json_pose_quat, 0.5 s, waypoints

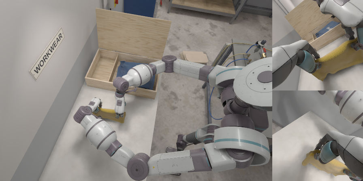R 646 20 998, 0 -11 -99, -10 99 -11, 6, tips 22 47 152, 31 73 154, 6 74 154. L 822 44 997, 0 -16 -99, -10 98 -16, 4, tips 24 -47 152, 33 -72 155, 6 -71 154. Base. Camera 459 533 2146, 10 -54 -84, -96 -28 6
{"right": {"position": [0.646, 0.020, 0.998], "rotation": [0.001, 0.048, -0.997, 0.053], "gripper": 0.006, "thumb": [0.022, 0.047, 0.152], "index": [0.031, 0.073, 0.154], "middle": [0.006, 0.074, 0.154]}, "left": {"position": [0.822, 0.044, 0.997], "rotation": [0.002, 0.051, -0.995, 0.082], "gripper": 0.004, "thumb": [0.024, -0.047, 0.152], "index": [0.033, -0.072, 0.155], "middle": [0.006, -0.071, 0.154]}, "base": [0.000, 0.000, 0.000]}

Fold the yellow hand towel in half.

{"right": {"position": [0.648, 0.022, 0.998], "rotation": [0.002, 0.048, -0.997, 0.053], "gripper": 0.000, "thumb": [0.025, 0.077, 0.139], "index": [0.029, 0.052, 0.145], "middle": [0.006, 0.063, 0.149]}, "left": {"position": [0.822, 0.044, 0.995], "rotation": [0.002, 0.051, -0.995, 0.083], "gripper": 0.000, "thumb": [0.026, -0.077, 0.139], "index": [0.029, -0.050, 0.145], "middle": [0.006, -0.062, 0.150]}}
